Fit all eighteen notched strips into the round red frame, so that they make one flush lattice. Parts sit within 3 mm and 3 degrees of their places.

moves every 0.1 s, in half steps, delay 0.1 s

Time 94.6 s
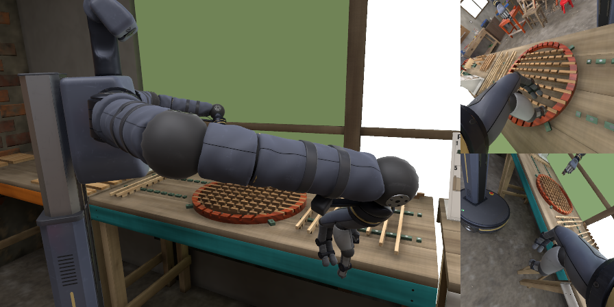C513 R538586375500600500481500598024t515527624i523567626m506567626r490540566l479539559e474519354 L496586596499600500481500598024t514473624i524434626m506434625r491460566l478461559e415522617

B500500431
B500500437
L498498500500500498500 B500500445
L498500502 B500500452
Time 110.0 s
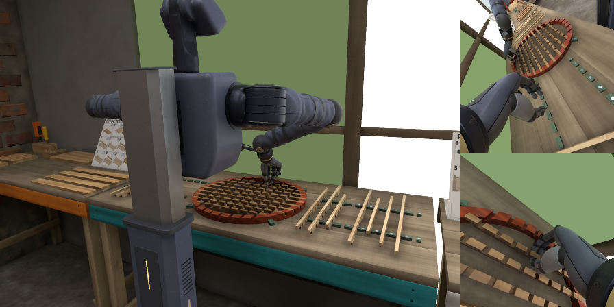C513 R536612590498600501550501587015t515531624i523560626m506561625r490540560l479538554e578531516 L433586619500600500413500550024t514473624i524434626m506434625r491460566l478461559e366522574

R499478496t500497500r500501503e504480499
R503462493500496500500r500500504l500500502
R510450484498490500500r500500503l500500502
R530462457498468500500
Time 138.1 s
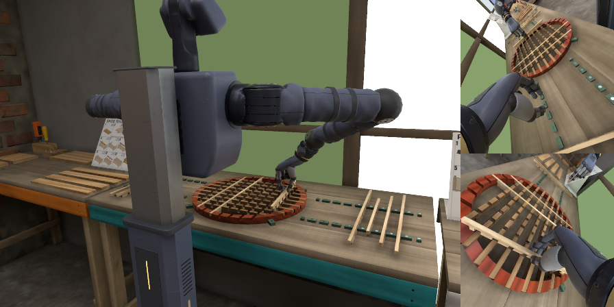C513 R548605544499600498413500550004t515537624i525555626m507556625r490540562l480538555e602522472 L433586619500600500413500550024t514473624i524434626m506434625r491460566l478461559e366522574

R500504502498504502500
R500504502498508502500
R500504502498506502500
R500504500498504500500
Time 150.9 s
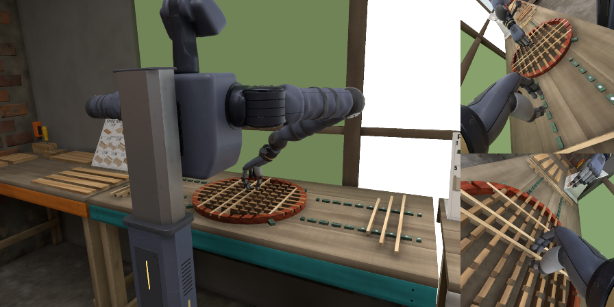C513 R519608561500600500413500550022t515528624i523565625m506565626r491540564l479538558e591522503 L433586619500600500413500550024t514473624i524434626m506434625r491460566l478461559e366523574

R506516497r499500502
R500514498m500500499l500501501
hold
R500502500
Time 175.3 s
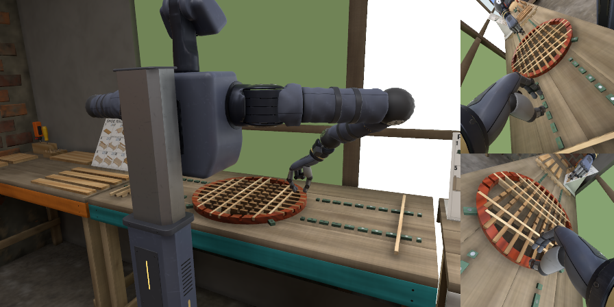C513 R566603534500600501413500550022t515528624i524565625m506565625r490540566l479539559e603521455 L433586619500600500413500550024t514473624i524434626m506434625r491460566l478461559e366522574

R598500442
R601500444
R601502444
R601500444
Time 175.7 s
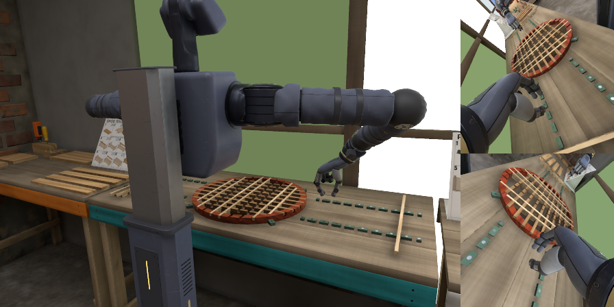C513 R588603521500600501413500550022t515528624i524565625m506565625r490540566l479539559e602521442 L433586619500600500413500550024t514473624i524434626m506434625r491460566l478461559e366522574

R600500442
R600500442
R601500444e502496498
R601502444
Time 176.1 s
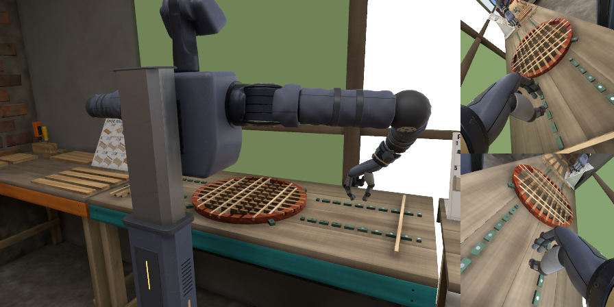C513 R614603507500600501413499550022t515528624i524565625m506565625r490540566l479539559e601521437 L433586619500600500413500550024t514473624i524434626m506434625r491460566l478461559e366522574

R599500444
R591504447
R578508455
R550522472
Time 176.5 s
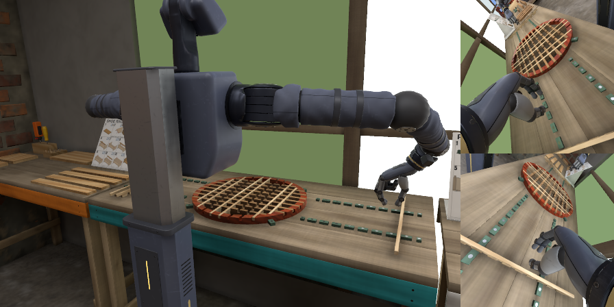C513 R631603497500600501413499550022t515528624i524565625m506565625r490540566l479539559e601523441 L433586619500600500413500550024t514473624i524434626m506434625r491460566l478461559e366522574

R522532488
R508522497
hold
hold
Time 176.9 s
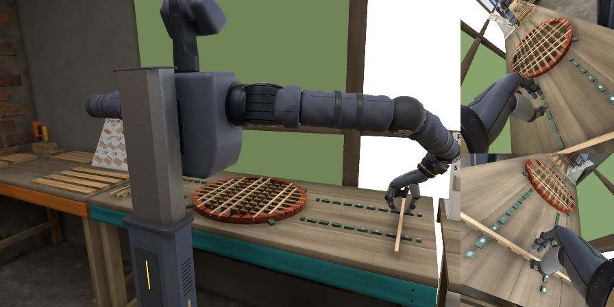C513 R634608495500600500413500550022t515528624i524565625m506565625r490540566l479539559e602525444 L433586619500600500413500550024t514473624i524434626m506434625r491460566l478461559e366522574

hold
R500512500t500504500i500495500m500497500
R500526498t500505500m500496500
R500526498i500494500m500496500
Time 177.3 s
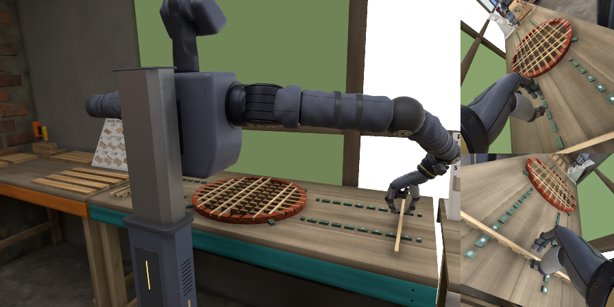C513 R634611495500600500413500550015t515532624i524561626m506562625r490540566l479539559e602526445 L433586619500600500413500550024t514473624i524434626m506434625r491460566l478461559e366522574

R498518500t500504500i500494500m500496500
R498510500t500504500i500494500m500496500
Rt500504500i500494500m500496500
Rt500504500i500497500m500495500
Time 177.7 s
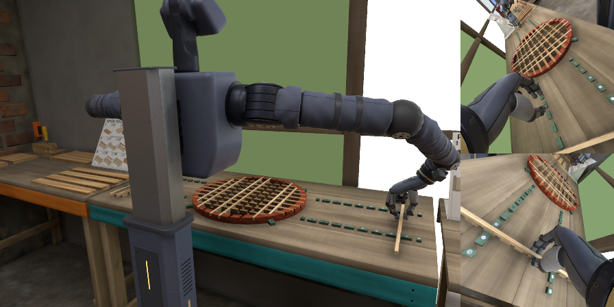C513 R634613495500600500413500550007t515535625i524556626m506557625r490540566l479539559e602528446 L433586619500600500413500550024t514473624i524434626m506434625r491460566l478461559e366522574

Rt500499500i500499499m500495500
Rm500495500
Rt500508498i499494499m500498499
Rt501516495i498492498m500497497r500501498l500500498
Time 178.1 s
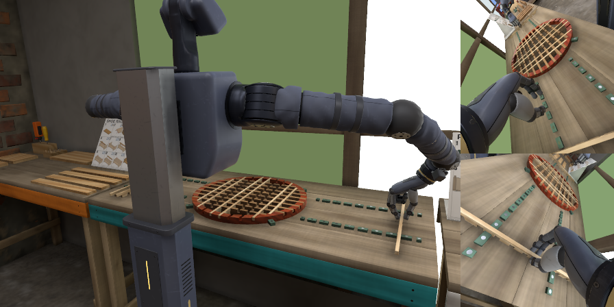C513 R634613495500600500413500550005t515535625i524555626m506555626r490540566l479539559e602528446 L433586619500600500413500550024t514473624i524434626m506434625r491460566l478461559e366522574

Rt502521493i498489497m499495496r500500497
Ri497489496m499493496l501500497
hold
Rt502518494i498491497l501499498
Rl501499498
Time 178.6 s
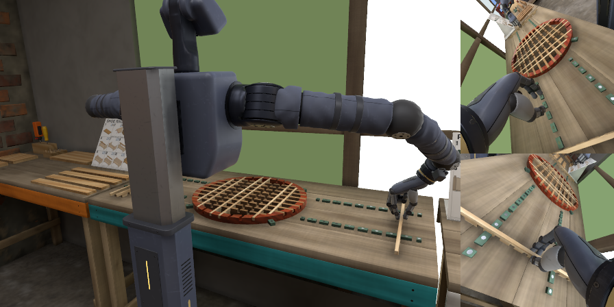C513 R634613495500600500413500550004t515536624i524555626m506555625r490540563l479539556e602528446 L433586619500600500413500550024t514473624i524434626m506434625r491460566l478461559e366522574

hold
hold
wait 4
R500474500e501482492
R496448503
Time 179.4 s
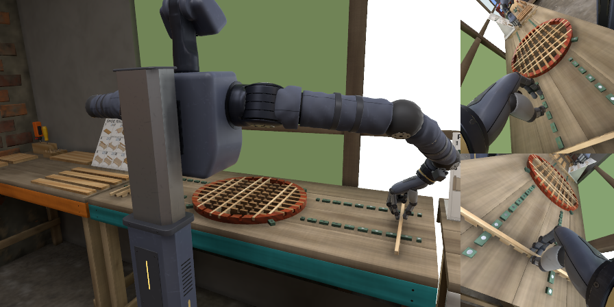C513 R634613495500600500413500550004t515536625i525555627m506556625r491540563l480538555e602526445 L433586619500600500413500550024t514473624i524434626m506434625r491460566l478461559e366522574

R474436514
R448436528
R422458545
R403486556
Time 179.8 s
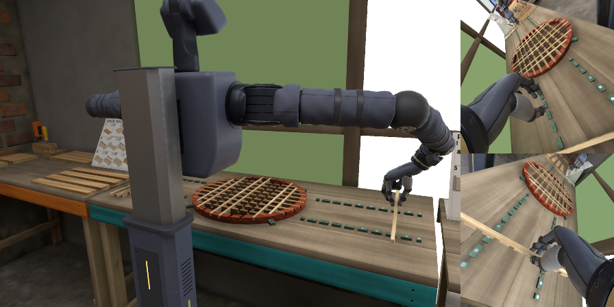C513 R623599501501600500413500550004t515536625i525555627m506556625r491540563l480538555e601521437 L433586619500600500413500550024t514473624i524434626m506434625r491460566l478461559e366522574

R396500561
R396502561498500502500
R396500561e507496519
R394498559e508492527
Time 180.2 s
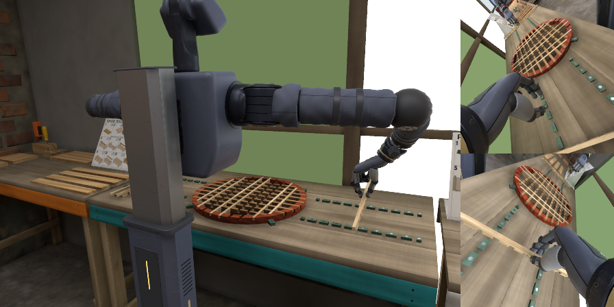C513 R603599513500600499413501550004t515536625i525555627m506556625r491540563l480538555e601520438 L433586619500600500413500550024t514473624i524434626m506434625r491460566l478461559e366522574

R396498559
R396500559
R396500559
R396500561
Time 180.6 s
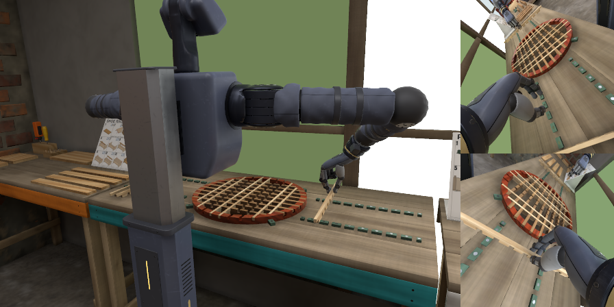C513 R577599528500600499413501550004t515536625i525555627m506556625r491540563l480538555e603520447 L433586619500600500413500550024t514473624i524434626m506434625r491460566l478461559e366522574

R396500561e506498578
R396500559e503492585
R396498561500500500500
R396498559
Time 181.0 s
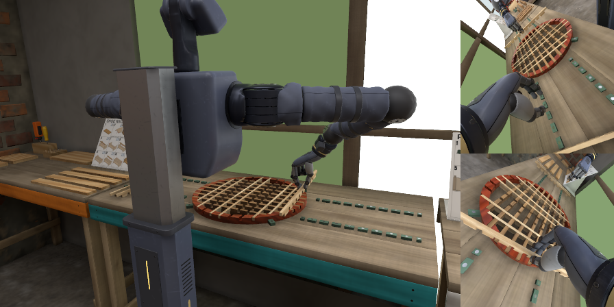C513 R556599539500600499413501549004t515536625i525555627m506556625r491540563l480538555e603520465 L433586619500600500413500550024t514473624i524434626m506434625r491460566l478461559e366522574

R396498561500500502500e485496599
R398500558e476492605
R405504555e471494598
R418510547e467500586
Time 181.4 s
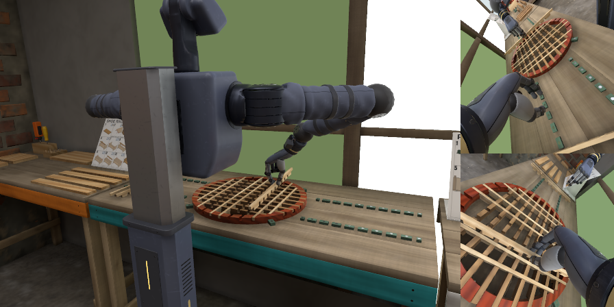C513 R533599553499600498413500549004t515536625i525555627m506556625r491540563l480538555e598519488 L433586619500600500413500550024t514473624i524434626m506434625r491460566l478461559e366522574

R448524528e474512557
R479534509e486520526
R498524500e495510509
Re498504502
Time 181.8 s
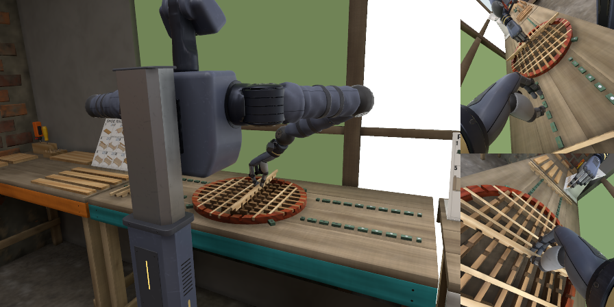C513 R523605558499600498413500549004t515536625i525555627m506556625r491540563l480538555e594521497 L433587619500600500413500550024t514473624i524434626m506434625r491460566l478461559e366522574

hold
hold
hold
R500502500498502500500
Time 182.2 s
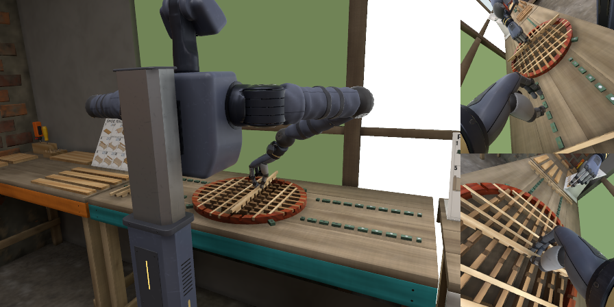C513 R524605558499600499413500549004t515536625i525555627m506556625r491540563l480538555e594521497 L433586619500600500413500550024t514473624i524434626m506434625r491460566l478461559e366522574

R500506500
R500506500498504502500
R498506502496506503500
R500506502
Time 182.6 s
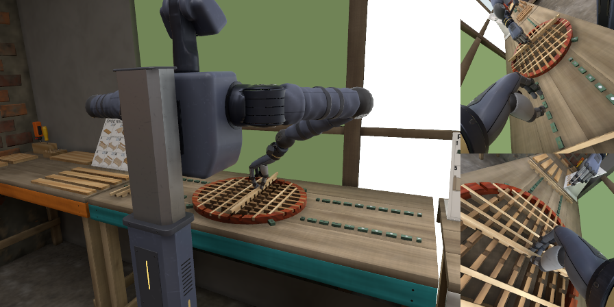C513 R523606558498600497414500552004t515536625i525555627m506556625r491540563l480538555e594522497 L433586619500600500413500550024t514473624i524434626m506434625r491460566l478461559e366522574

R500508500
R500508500
R500508500
R500508500
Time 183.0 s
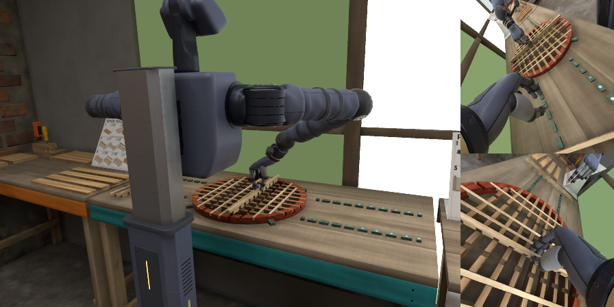C513 R523608558498600496415500552004t515536625i525555627m506556625r491540563l480538555e593523498 L433586619500600500413500550024t514473624i524434626m506434625r491460566l478461559e366522574

R500508498
R500508498
R500508500
R500508500
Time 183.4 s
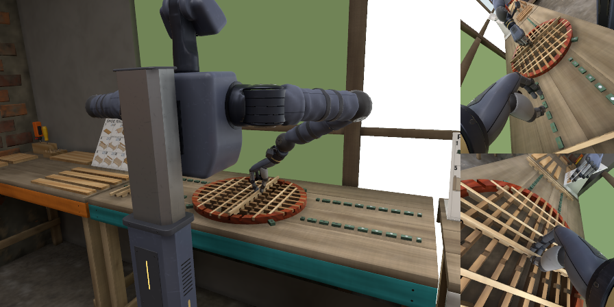C513 R523610558498600496415500552004t515536625i525555627m506556625r491540563l480538555e593524498 L433586619500600500413500550024t514473624i524434626m506434625r491460566l478461559e366522574

R500508500
Ri499495499l499500500
hold
hold
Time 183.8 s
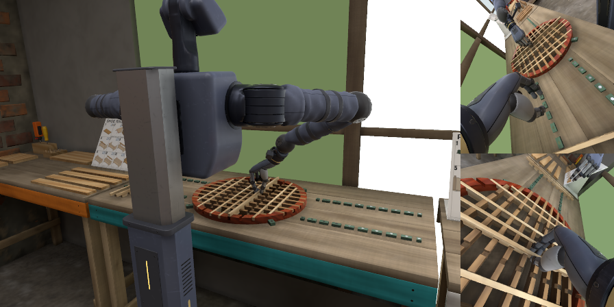C513 R523610558498600496415500552004t515536625i525554627m506556625r491540563l479538555e593525498 L433586619500600500413500550024t514473624i524434626m506434625r491460566l478461559e366522574

Ri498495498
Rt501514496i499496499m500495498 L496502501t501498500i500501500m500501500
Rt500505499i500499500m500498499 L476514502t501499500
Rt500499500i500501500m500501500 L450528506
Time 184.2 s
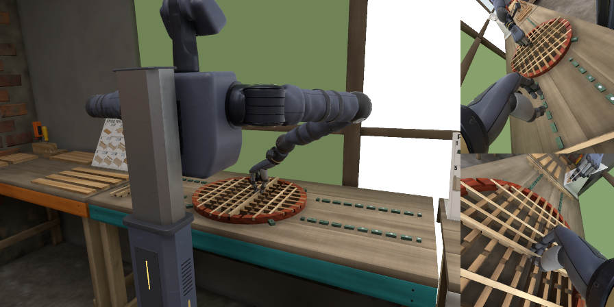C513 R523610558497600496415500552004t515536625i525554627m506556625r490540563l479538555e593525498 L432587619500600500413500550023t515472624i524434626m506434625r491460566l478461559e366522574

R500504500t500498500i500503501m500502500 L422542508
R500502498t500497499i501507501m500504500 L402554509
R502494498504496497500t500497499i500505500m500505500 L400558509
R505488495507494495500t500492499i500515499m500508500r500500502l500500502 L412554508
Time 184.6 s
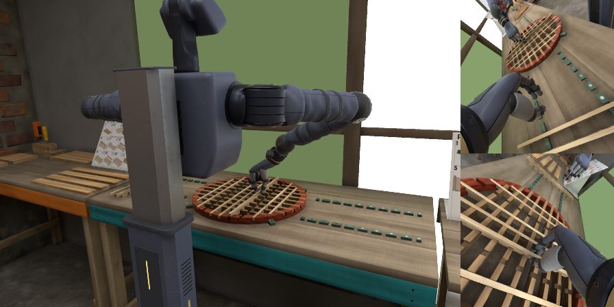C513 R523610558498600497414500551011t515532624i525556627m506560625r490540563l479538555e593525497 L411599621501600500413501550022t515472624i524435626m506435625r491460566l478461559e362523570

R513486492506496497500t500495500i499512498m500505500 L442550505
R518490487t500498500i500510499m500503500l501500502 L474544502
R517500489i500502499m500501500r500500502l501500502 L494526501
R513510494i500498499e503500493
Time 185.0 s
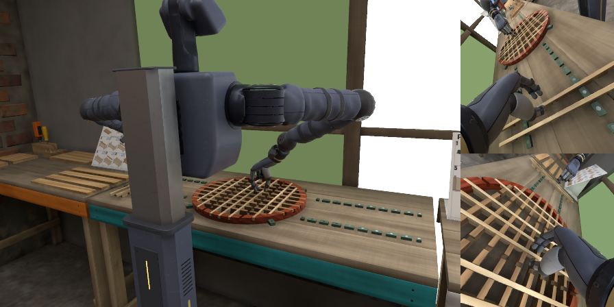C513 R526608556500600500413500550024t515527624i524568626m506565625r490540564l479538557e595523494 L403607621501600500413501550022t515472624i524435626m506435625r491460566l478461559e363526570

R506514497r500501501
R500514500l500501501
hold
Ri500501501
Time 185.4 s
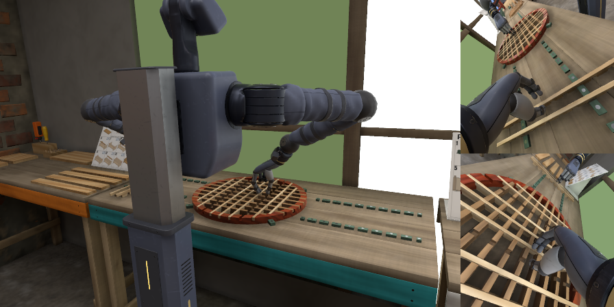C513 R527610556499600500413500550021t515528624i524564625m506564625r491540566l479538558e595524494 L403608621500600500413500550022t515472624i524435626m506435625r491460566l478461559e363525570

R502494500l500501501
R502484500l500500501
R508466497 L500500500
R522454488
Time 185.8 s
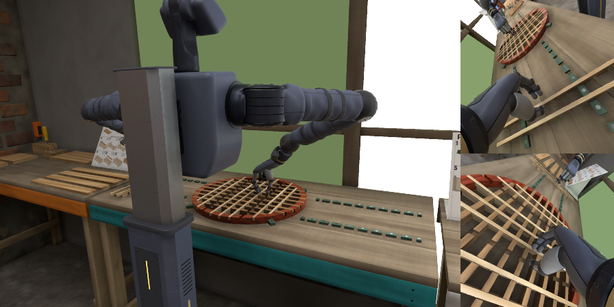C513 R528607556500600500413500550022t515528624i524566626m506565625r491540566l479539560e596522492 L403608622500600500413500550022t515472624i524435626m506435625r491460566l478461559e363525570

R558458473
R590470456e530490408
R607476447500500500500e526492397
R611478448e519494398
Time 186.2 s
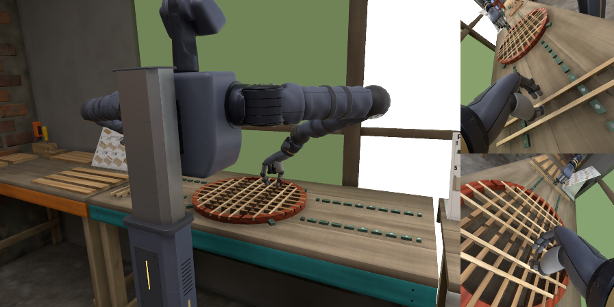C513 R546599547500600500413500550022t515528624i524566626m506565625r491540566l479539560e602519474 L403608621500600500413500550022t515472624i524435626m506435625r491460566l478461559e363526570

R609478449e511498401
R609478449e505494412
R609478449
R609478449
